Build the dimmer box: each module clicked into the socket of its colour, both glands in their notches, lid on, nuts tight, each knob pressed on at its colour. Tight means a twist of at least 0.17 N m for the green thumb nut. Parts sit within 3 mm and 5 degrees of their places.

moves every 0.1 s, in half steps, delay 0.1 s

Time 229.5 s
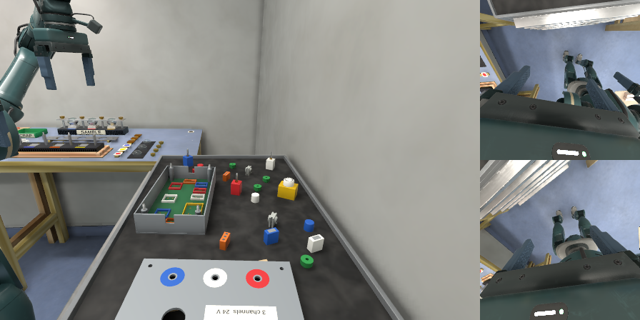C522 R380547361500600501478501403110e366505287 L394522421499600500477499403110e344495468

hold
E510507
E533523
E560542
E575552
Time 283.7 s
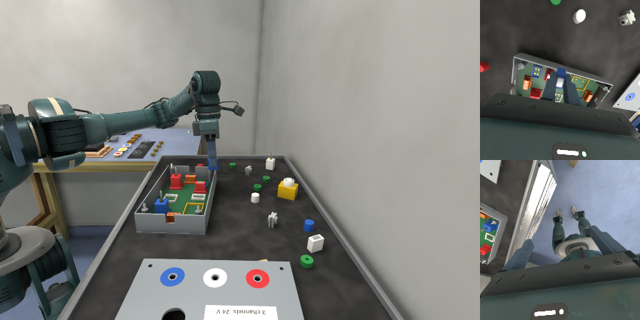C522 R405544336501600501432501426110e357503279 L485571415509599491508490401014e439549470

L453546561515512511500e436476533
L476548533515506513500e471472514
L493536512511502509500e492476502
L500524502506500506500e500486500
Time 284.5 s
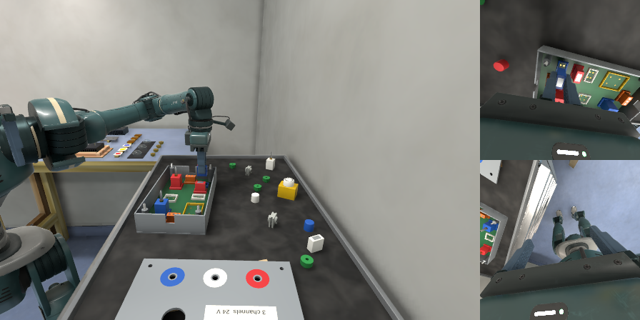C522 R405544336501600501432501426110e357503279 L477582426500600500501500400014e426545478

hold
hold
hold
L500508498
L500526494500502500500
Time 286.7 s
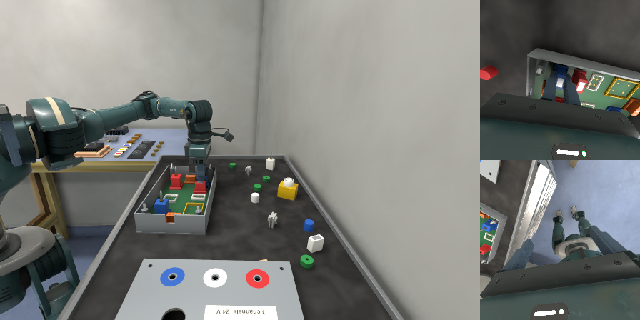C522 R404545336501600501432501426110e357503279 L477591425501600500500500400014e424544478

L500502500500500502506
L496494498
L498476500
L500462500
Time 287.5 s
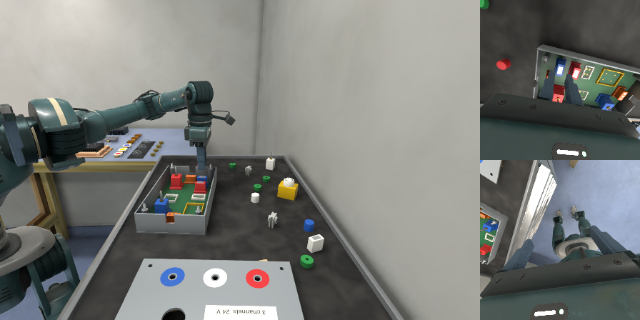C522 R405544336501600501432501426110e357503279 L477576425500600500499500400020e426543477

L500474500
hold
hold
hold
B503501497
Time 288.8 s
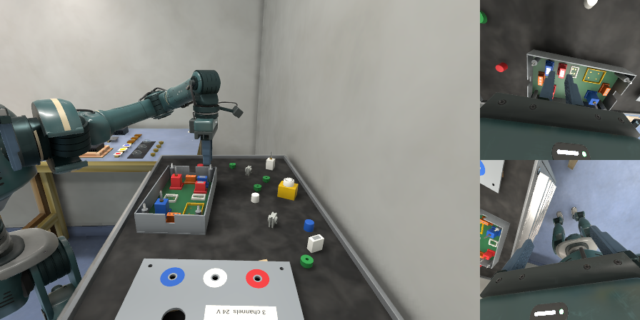C522 R407544332501600500430501429110e358503276 L482571418500600500496500400020e435540471

hold
hold
hold
hold
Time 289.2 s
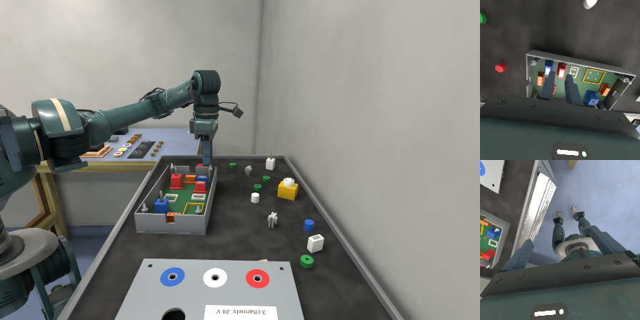C522 R407544331501600501430501429110e358503276 L482571418500600500496500400020e435540471

L514500499498492496540e498494500
L530500501493484493540e494482501
L556500503487468491540e504486496
L580500501485454489532e519504490
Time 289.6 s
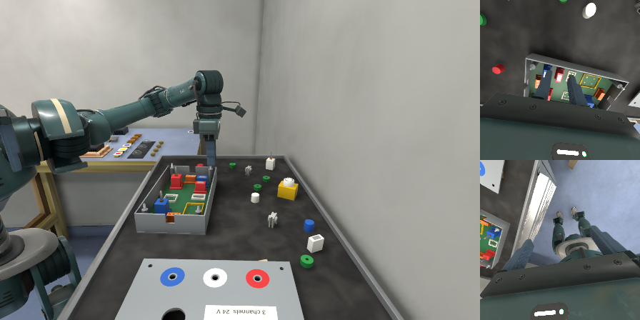C522 R408544331501600501430501429110e358503276 L487571417503600497503497400036e435539471

L602502499489442491500
L614502498494436497500
L618502500496434500500
L616502500496432502500
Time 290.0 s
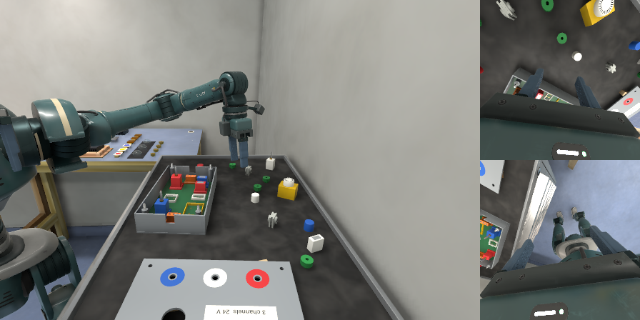C522 R408545331501600501430501429110e358503276 L508571417510599492544489411063e444541465

L616502500498432500500
L614504498498434500500
L598512497503444506500e573520393
L582520499505452512500
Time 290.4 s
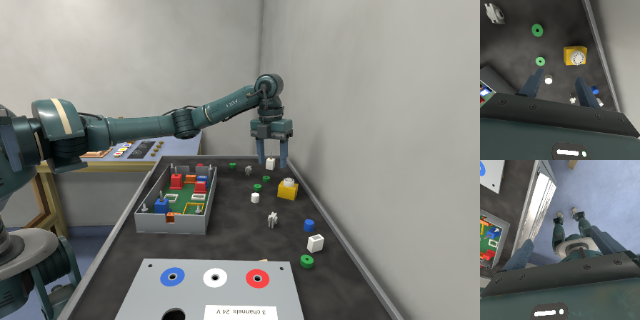C522 R408545331501600500430501429110e358503276 L532572417510599495580489441063e462551447

L556522499507466511500
L528526498505482512500
L510522501505494508500
L504514502502500504500
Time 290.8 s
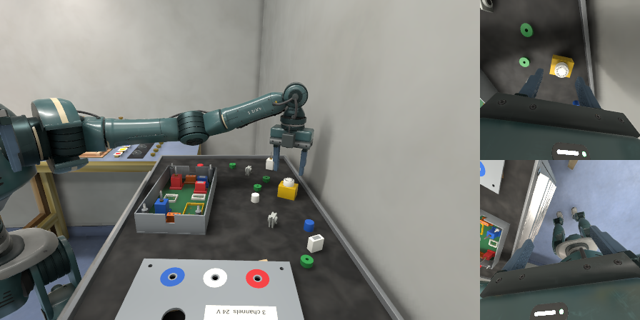C522 R408545331501600501430501429110e358502276 L542577417501600499591499458063e471549428

L502508500502500502500
hold
hold
L500500500
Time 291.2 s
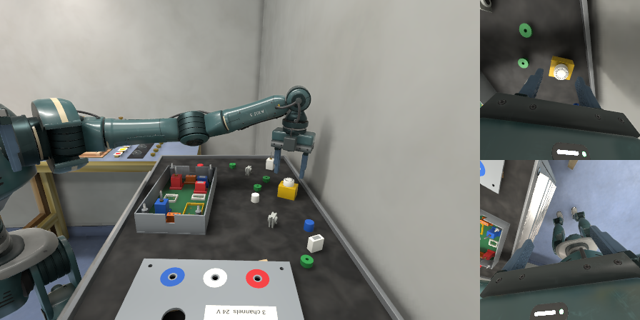C522 R408545331501600501430501429110e358502276 L542578417500600501591500458063e472549426

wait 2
L500502500
L502512500
L504524500
L504542500500498500500
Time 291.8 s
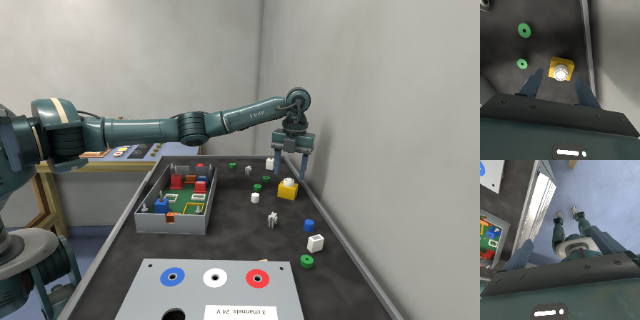C522 R408545331501600501430501429110e358502276 L542579417500600500591500458063e472549426

L502554500
L500550500
L500534500
L500516500
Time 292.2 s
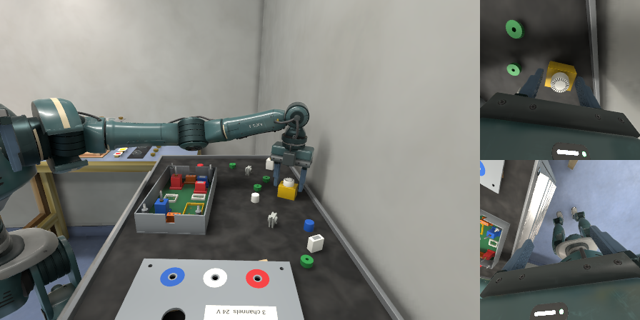C522 R408545331501600501430501429110e358502276 L543590417500600501591500459063e471554428

L500506500
hold
L500500500500500500475
hold
hold
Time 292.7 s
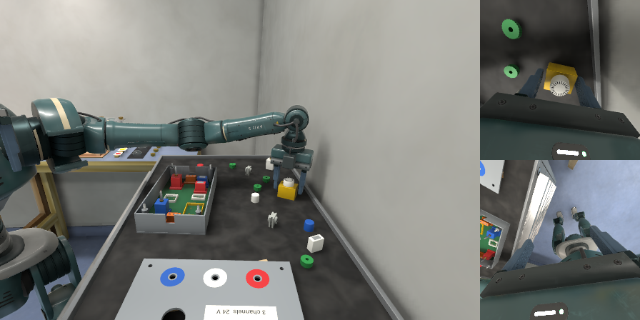C522 R408545331501600501430501429110e358502276 L543591416500600500591500459063e471554429

hold
hold
hold
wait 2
L500486500
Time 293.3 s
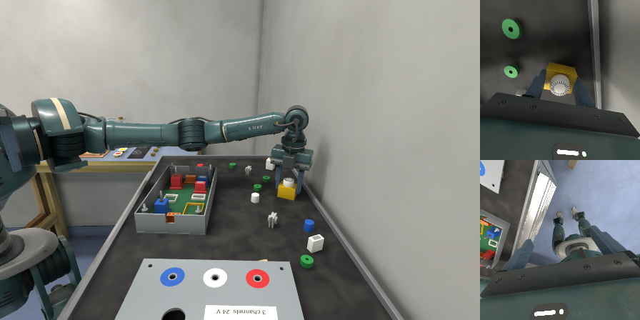C522 R408545331501600501430501429110e358502276 L543591416500600500591500459050e471554429

L500468500
L500436498498500496500
L493416495497504494500
L475424488497514490500
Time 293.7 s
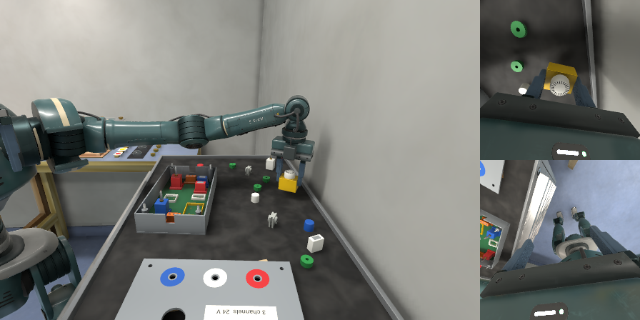C522 R408545331501600501430501429110e358502276 L543585416501600500591499459050e471552428

L452446480495524486500
L434464476495532486500
L415478465495542492500
L396492455498552498500
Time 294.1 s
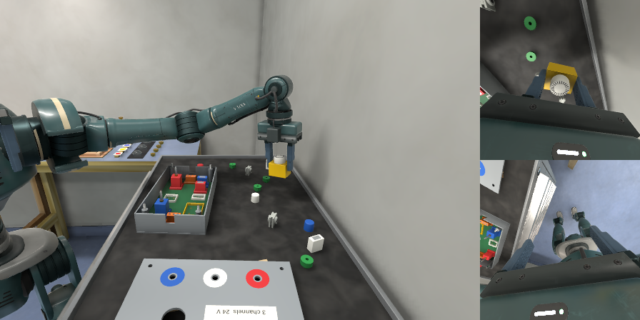C522 R408545331500600501430501429110e358502276 L532571412511599496581489443050e466551440

L385500450498558500500
L381500450498558502500
L381500450498558502500
L383500450500558502500
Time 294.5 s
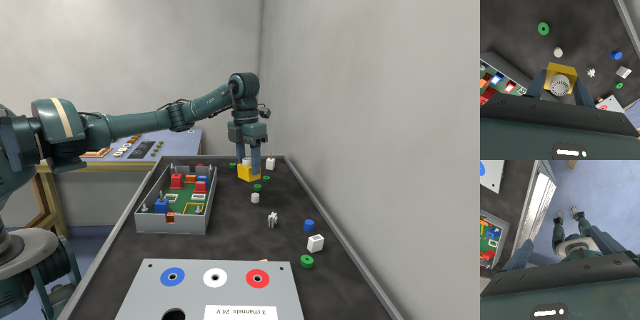C522 R408545331500600501430501429110e358502276 L508571403509599492553488416050e456547455

L385500450500558502500e472486527
L387504452500556502500e481492516
L400520457507550505500
L419536465513540507500
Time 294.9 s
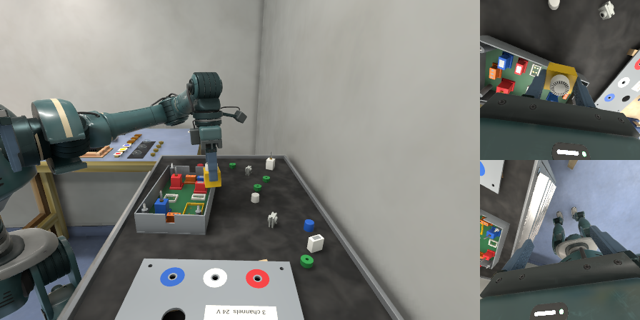C522 R408545331500600501430501429110e358503276 L485571393506599491515490402050e450544461

L452542478515524509500
L481536492513510507500
L496526498
L500516500502500502500
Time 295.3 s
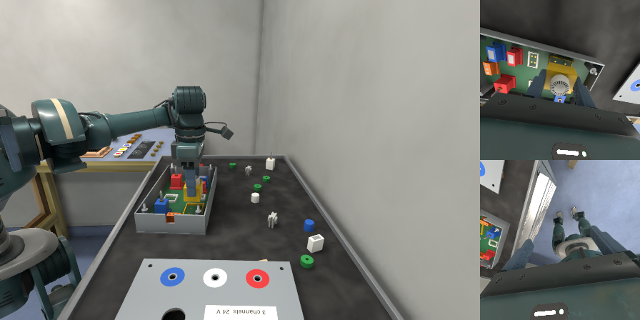C522 R408545331501600501430501429110e358503276 L477579390500600500501500400050e452545458

L500508500
L500506498
hold
L500502500
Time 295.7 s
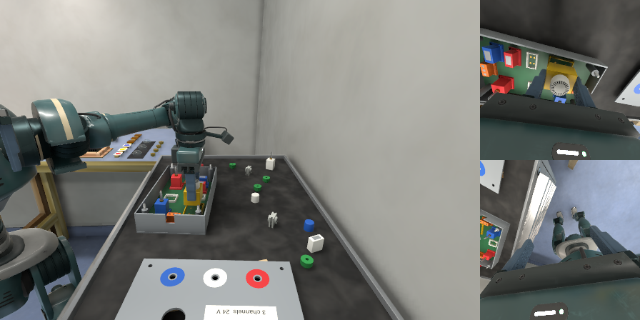C522 R408545331501600501430501429110e358503276 L477581390500600500501500400050e452545458

hold
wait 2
L500508500500502500500
L500524502
L500536502500502500500
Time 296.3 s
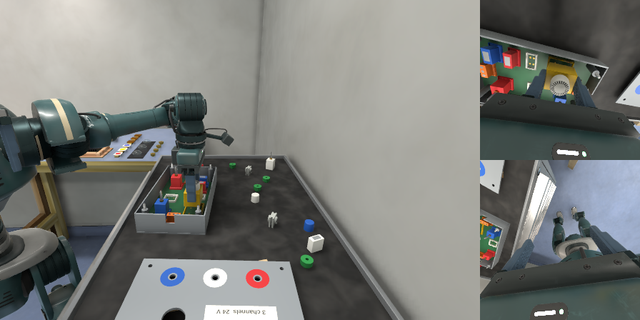C522 R408545331501600501430501429110e358503276 L477583390500600500500500400050e452545458

L500536502
L500534500
L500530502
L500534502
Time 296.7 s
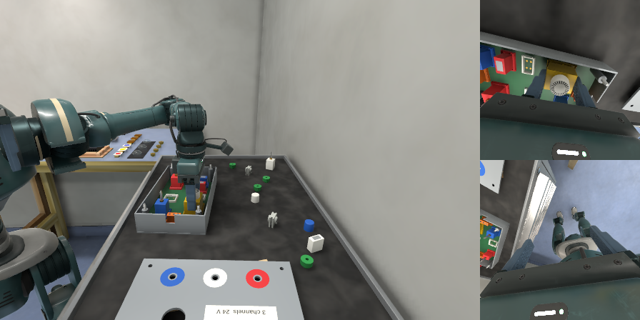C522 R407544331501600501430501429110e358503276 L476588390500600500500500400050e451544460

L500538502
L500536502502502502500
hold
L500536502
L500538502
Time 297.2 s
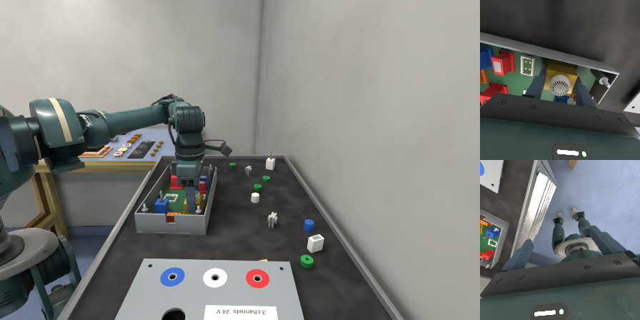C522 R407545331501600501430501429110e358503276 L476589390501600500500500400050e450544460

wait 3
L504506502
L500508502500502504510
L500508502500502504506
L500504502
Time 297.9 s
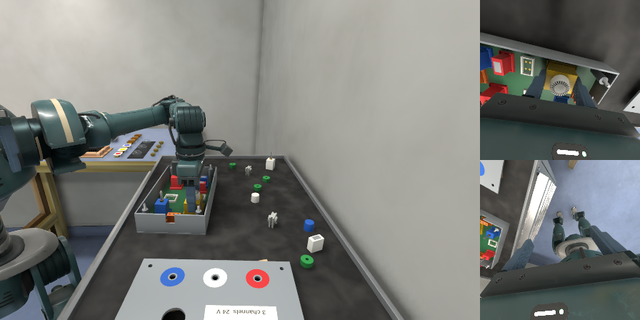C522 R408545331501600501430501429110e358503276 L476589390501600499500499400051e450544460

L500484500
L500466498
L502440500494498497500
L507420509488496495483
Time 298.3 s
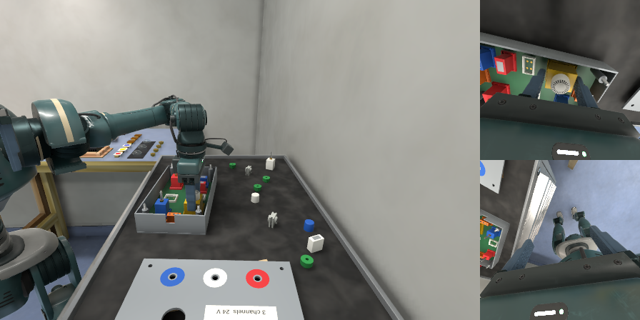C522 R408544331501600501430501429110e358503276 L477587390500600500499500400056e451544460

L528426540485484491500
L548448568487472491500
L564474589493464495500
L571490596498460496500
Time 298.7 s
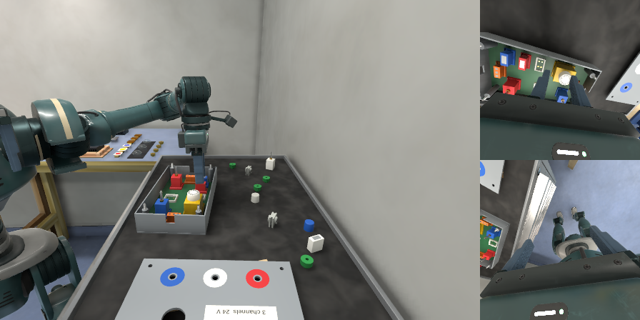C522 R407544331501600501430501429110e358503276 L482573397506599491510490401039e443540465

L573500598502458498500e471488517
L573500598502458498500
L573502598502458498500
L573502600504458498500
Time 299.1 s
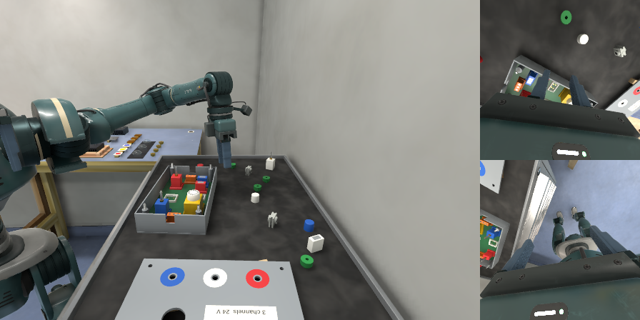C522 R408544331501600501430501429110e358502276 L497571417509599492538489408039e437536469

L571502598504460498500
L573502598504460500500
L573502598504458500500
L573500596504458498500e546522474
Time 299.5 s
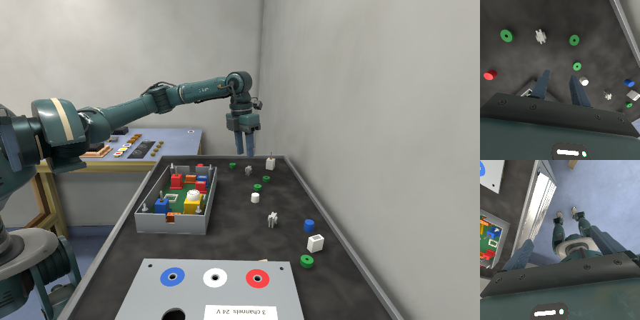C522 R408544331501600501430501429110e358502276 L512571437512599496563490423039e438535468

L573498596504460498500
L570500592504462498500
L550508568502470502500
L532514541502480504500
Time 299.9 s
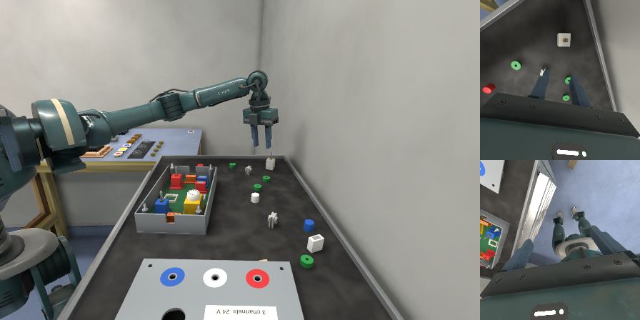C522 R408544331501600501430501429110e357503276 L527571457513599501582490444039e449542461

L523516528501486506500e553542441
Re502498498 L520514524501488506500e549518439
L520514522501490506500
L518514517503492506500
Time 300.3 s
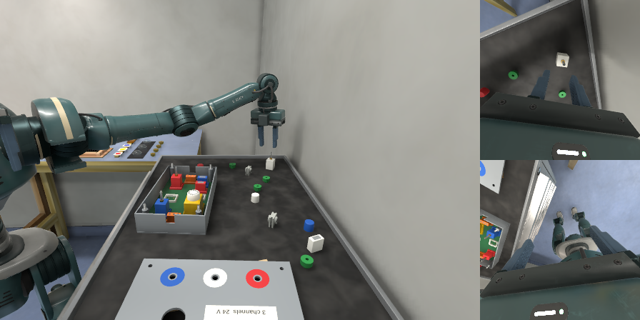C522 R408544331501600501430501429110e358502276 L532573465510600502588492454039e460549449

L513520509
L508522505502498500500
L504516504
Re500502500 L502508502e495500509
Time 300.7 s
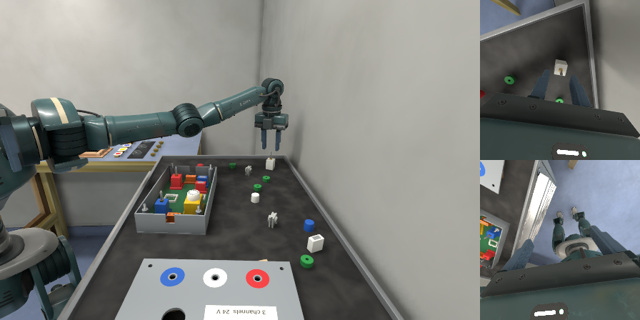C522 R408545331501600501430501429110e358502276 L535577468507600503591495458039e465547443

Le495496507
hold
L500500498
hold
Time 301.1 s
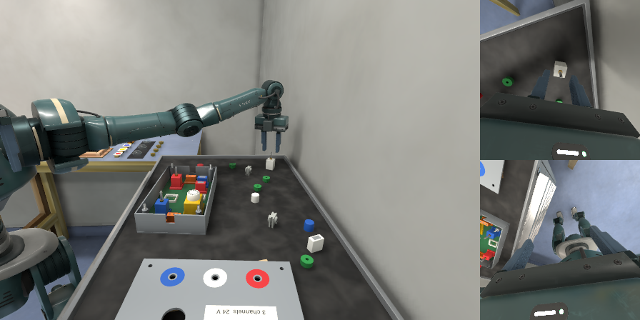C522 R408545331501600501430501429110e358503276 L536579468507600503591495458039e464547444

hold
hold
L502512498500498502500
L504524496500496502500
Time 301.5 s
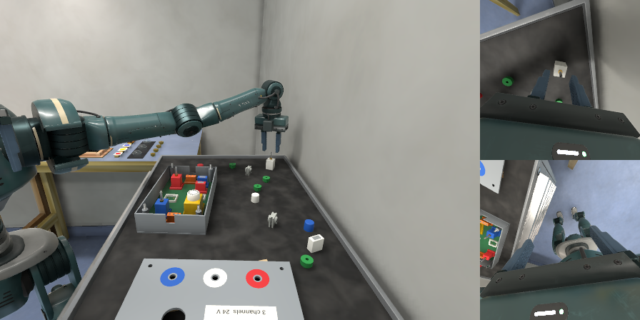C522 R408544331501600501430501429110e358503276 L535579468507600503591495458039e464547444

L504540496500496502500
L502550498500496500500
L502546500
L500532500
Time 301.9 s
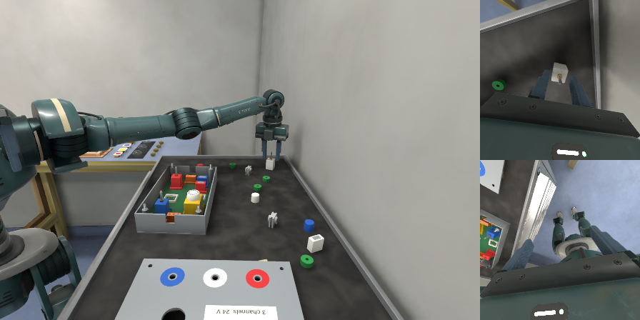C522 R408545331501600501430501429110e358503276 L536588467506600503592496461039e463550446

L500516498
hold
hold
L500498502500500500476
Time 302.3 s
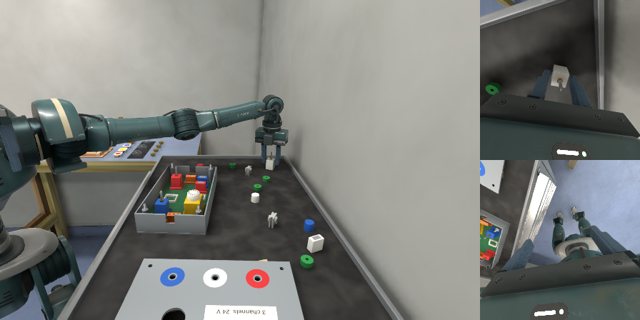C522 R408545331501600501430501429110e358503276 L536591467506600503592496461039e462552448

hold
hold
hold
hold
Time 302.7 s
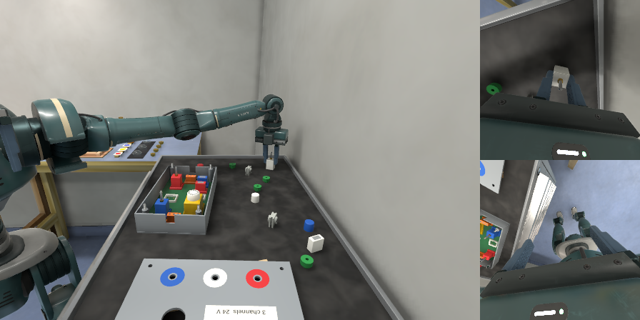C522 R408545331501600501430501429110e358503276 L536590467506600503592496461027e462551447

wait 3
L500488500
L500470498
L498444496
L498426496
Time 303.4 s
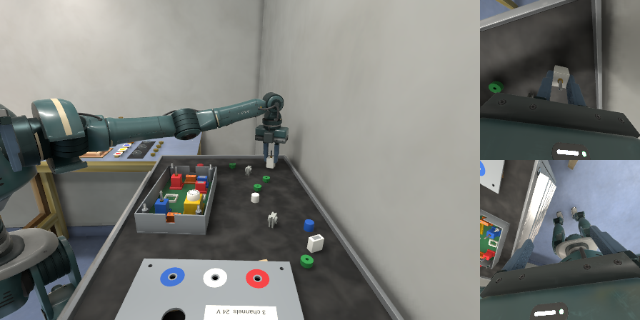C522 R408545331501600501430501429110e358503276 L536588467506600503592496461026e462551446

L493436495500502500500
L485462487500506498500
L481482488500508496500e472522547
L479486486499510494500
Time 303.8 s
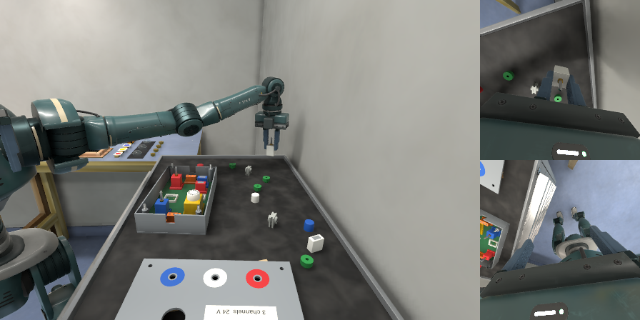C522 R408545331501600501430501429110e358503276 L535575466507600503591495459026e463547445

L478486482499510494500
L478484480502510496500e452468552
L480486480500510496500e452454544
L478488480498510496500e455450538
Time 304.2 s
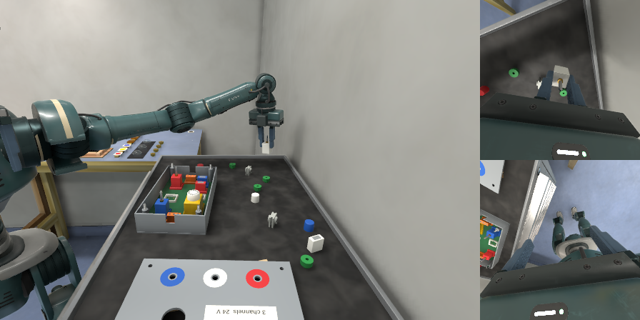C522 R408544331501600501430501429110e358503276 L530573463511599504588492453026e455546456

L456492462498520496500e434438546
L426494436498534498500e412438554
L403500422498540500500
L398502419498542502500
